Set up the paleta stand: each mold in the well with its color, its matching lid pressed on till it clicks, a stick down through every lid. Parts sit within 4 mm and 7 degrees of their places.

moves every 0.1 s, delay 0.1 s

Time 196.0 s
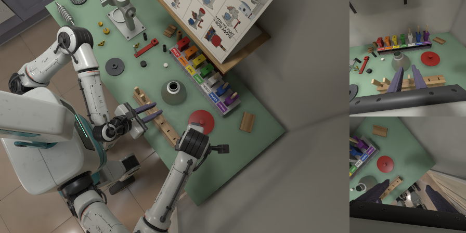C576 R511703267500600500476500403128e474647203 L483727315560564548562500422030e423658351

L500510501
L500520502
L500525502e506508497
L500526501
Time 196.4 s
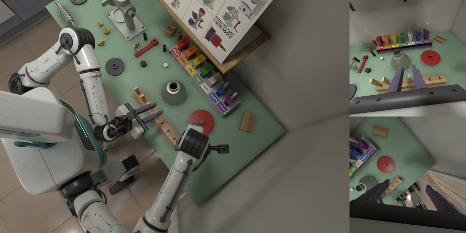C576 R511703267500600500476500403128e474647203 L483731316560564548562500422030e424660351

L499522500
L500515500
L500508500
L500503500
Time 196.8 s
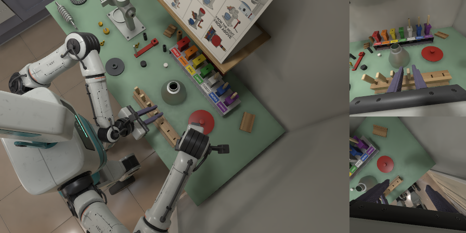C576 R511703267500600500476500403128e474647203 L483741316560564548562500422030e427664349

hold
L500500500500500500477
hold
hold
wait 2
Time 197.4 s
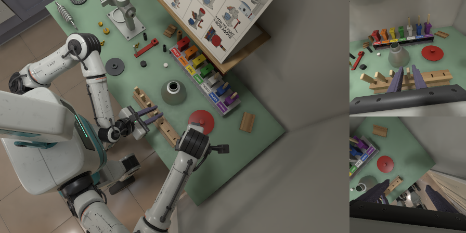C576 R511703267500600500476500403128e474647203 L483742316560564548562500422027e427664349

hold
L500498500
L500486500500500500497
L500473500
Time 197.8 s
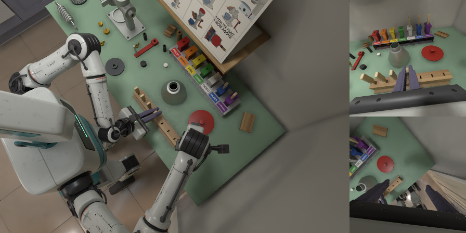C576 R511703267500600500476500403128e474647203 L483741316560564548562500422009e427664349

R500500500 L501469500
L502471500e490486503
L506478499499501501500e492489503
L511484498498502502500
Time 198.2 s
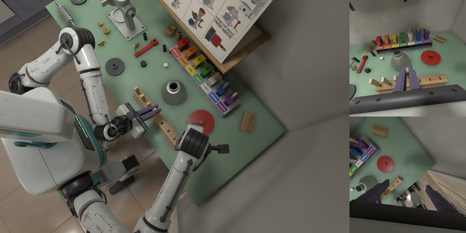C576 R511703268500600500476500403128e474647203 L483729316560564548562500422009e423659351

L518490497497502504500
L525494495496503505500
L530497497496504505500
L532498500497504505500
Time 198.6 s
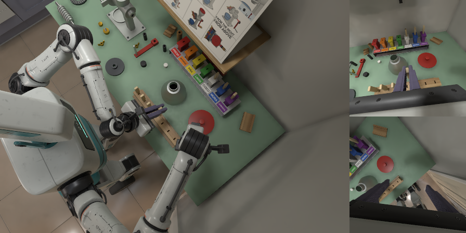C576 R511703267500600500476500403128e474647203 L491724315558570543559500420009e423659353

L529499506498503503500
L526498512499502501500
L527497524500501499500e499505509
L531495534501500497500e497504512
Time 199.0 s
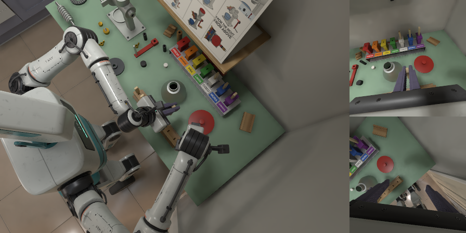C576 R511703267500600500476500403128e474647203 L505723318555574538556501417009e425664355

L532493541501499497500e498506513
L532491543502499497500e499507512
L532491544502499496500e500507510
L531491544502498496500e501508507
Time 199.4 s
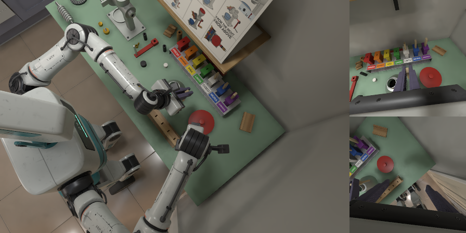C576 R511703268500600500476500403128e474647203 L519720336558571540557500418009e425667360

L531491545502498497500e503510505
L531491544503498497500e504510502
L529492542503498496500e505510499
L527494538502498496500e506511497
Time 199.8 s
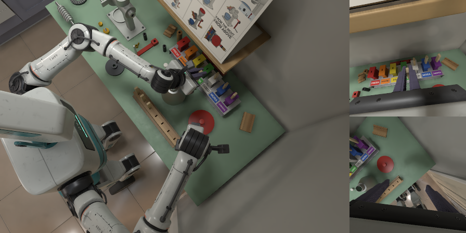C576 R511703268500600500476500403128e474647203 L531717353559568543559500419009e426670361

L520497529502499497500
L513499519
L507500508
hold
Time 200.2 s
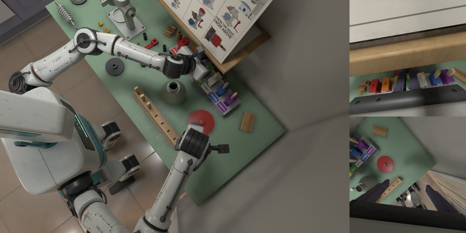C576 R511703268500600500476500403128e474647203 L541715367561565546561500420009e429675359

L500500499
hold
hold
L501501499
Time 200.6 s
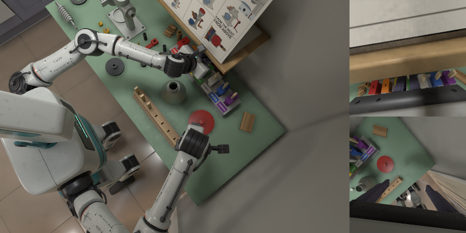C576 R511703268500600500476500403128e474647203 L541715367561564546560500420009e428675359

L501502499500499500500
L501506499
L500509499
hold
